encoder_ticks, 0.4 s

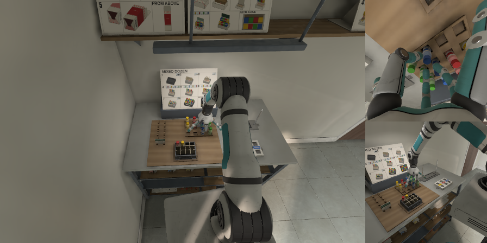R joints 9 57 84 0 39 -2, 656 -94 100, 0 0 -100, 99 -12 0, 34, tips 0 -25 146, 112 -36 129, 15 20 147, -15 20 146, -112 -36 129. Torso joints 869. Base. Camera 20 173 961, 63 -11 -77, -17 -99 0
2151,2699,3004,2050,2489,2024,34,0,-25,146,112,-36,129,15,20,147,-15,20,146,-112,-36,129,869,0,0,2048

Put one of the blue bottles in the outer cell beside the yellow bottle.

2149,2709,2996,2047,2486,2028,33,0,-24,146,112,-36,129,14,19,146,-15,20,146,-112,-36,130,869,0,0,2048
